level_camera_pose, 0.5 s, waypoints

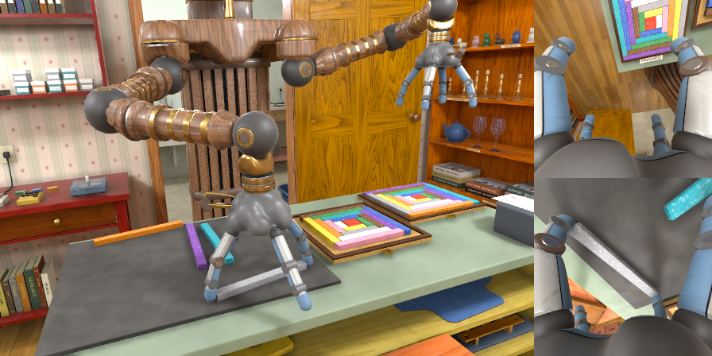R -26 392 672, 0 100 0, 86 0 52, 195, tips 0 -111 178, 143 0 160, 0 111 178, -144 0 160. L 533 121 1233, 0 100 0, -59 0 -81, 195, tips 0 110 179, 110 0 179, 0 -110 179, -110 0 179. Camera 418, -1 27 96, 100 4 0
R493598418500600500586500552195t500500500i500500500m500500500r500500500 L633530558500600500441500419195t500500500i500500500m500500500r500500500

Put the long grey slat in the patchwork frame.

R494593418500600500586500552187t500506502i485500511m500490503r512500509
